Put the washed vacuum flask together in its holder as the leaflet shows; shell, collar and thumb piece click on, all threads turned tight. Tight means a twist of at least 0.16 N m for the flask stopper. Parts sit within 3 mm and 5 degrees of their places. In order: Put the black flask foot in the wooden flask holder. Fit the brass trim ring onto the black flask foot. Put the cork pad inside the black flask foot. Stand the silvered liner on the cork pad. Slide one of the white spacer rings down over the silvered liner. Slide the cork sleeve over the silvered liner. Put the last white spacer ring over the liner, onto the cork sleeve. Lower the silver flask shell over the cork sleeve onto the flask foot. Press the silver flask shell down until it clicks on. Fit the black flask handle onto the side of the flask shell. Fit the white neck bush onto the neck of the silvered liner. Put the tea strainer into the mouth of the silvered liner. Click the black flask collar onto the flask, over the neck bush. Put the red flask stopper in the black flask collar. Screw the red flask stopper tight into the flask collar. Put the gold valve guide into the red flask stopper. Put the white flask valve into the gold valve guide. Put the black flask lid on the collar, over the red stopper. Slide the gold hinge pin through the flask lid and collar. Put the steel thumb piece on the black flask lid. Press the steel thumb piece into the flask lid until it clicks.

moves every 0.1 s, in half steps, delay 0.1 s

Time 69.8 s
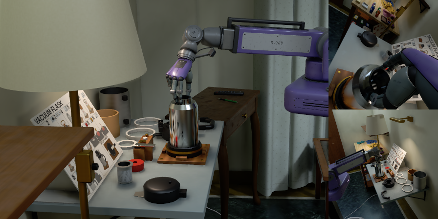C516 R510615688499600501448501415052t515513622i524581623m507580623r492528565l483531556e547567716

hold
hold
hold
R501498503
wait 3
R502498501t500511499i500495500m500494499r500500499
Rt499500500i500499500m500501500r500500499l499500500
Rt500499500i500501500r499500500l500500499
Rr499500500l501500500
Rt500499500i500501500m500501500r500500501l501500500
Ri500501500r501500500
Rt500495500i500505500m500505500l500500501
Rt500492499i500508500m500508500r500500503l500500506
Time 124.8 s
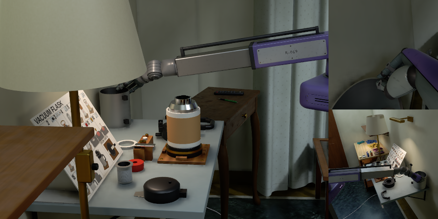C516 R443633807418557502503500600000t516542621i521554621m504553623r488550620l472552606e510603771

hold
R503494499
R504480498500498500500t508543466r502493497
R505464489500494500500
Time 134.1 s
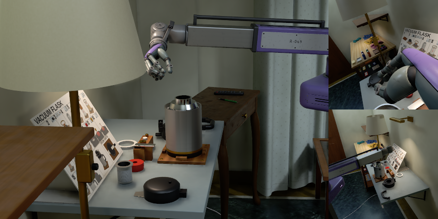C516 R496588682550557434420500439014t515533622i521562623m504562623r488562619l472564608e517565733

hold
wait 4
R508506503511512502500t500496500i500505500m500505500r499505500l500505500
R514512504522524502500t500492500i500508500m500508500r499509500l500508500
R520514506529530502500t500489500i500511500m500511500r500511500l500511499
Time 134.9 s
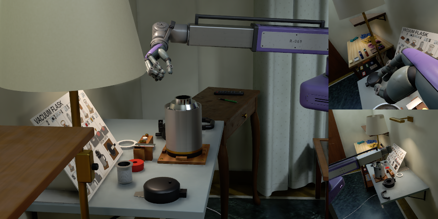C516 R497590682544562435416504446021t515530622i521566623m504566623r487566619l472568608e522563732

R520516506529530502500t500488500i500511500m500511500r500511500l500511499
R520516506531532503500t500488500i500511500m500511500r500511500l500511498
R521516504531534503500t500488500i500511500m500511500r500511500l500510498
R519516503531534503500t500488500i500511500m500511500r500512500l500510497
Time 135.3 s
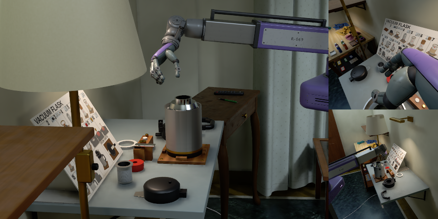C516 R500594684529575441406512469048t515516622i521579623m504579623r487580619l472582606e536559726

R519518503531532503500t500488500i500512500m500512500r500512500l500510497
R518518505532532502500t500488500i500511499m500512500r500512500l500510497
R519518503532534502500t500489500i500511498m500512500r500510500l500508497
R519518503532534502500t500489500i500510497m500511500r500510500l500508496
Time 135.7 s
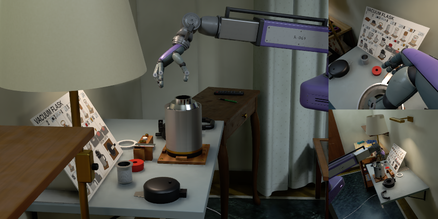C516 R503599685516587454401515495077t515502622i521593622m504594623r487594620l472593603e547557716

R519520503534534503500t500489500i501510497m500511500r500510500l500508496
R518520502534532503500t500488498i501510496m500511498r500509499
R518520502532532502500t500489497i500510496m500510497r500511496l500509494
R518520502532534502500i500507496m500507497
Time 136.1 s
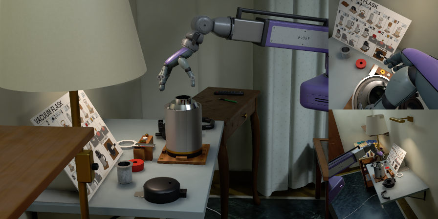C516 R506604686506596472403512521093t515488620i521606618m504607621r487606618l472602598e555557704

R518520502532534502500l500504497
R516524501529530502500i500501499l500502499
R513528501527528503500
R512534500523522501500
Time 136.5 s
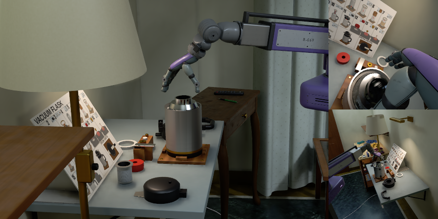C516 R509609687500600491410504544093t515484619i521609616m504611620r487612616l472607595e559561691

R507534500518516502500
R504536500510510499500
R503534502
R502522504
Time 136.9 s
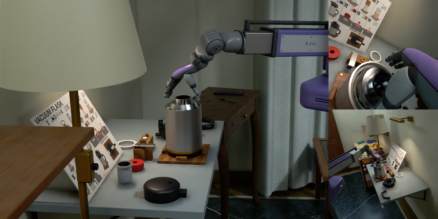C516 R510615687499600500414500551093t515484619i521609616m504611620r487612616l472607594e559567686

hold
hold
hold
R502506501
R502512501
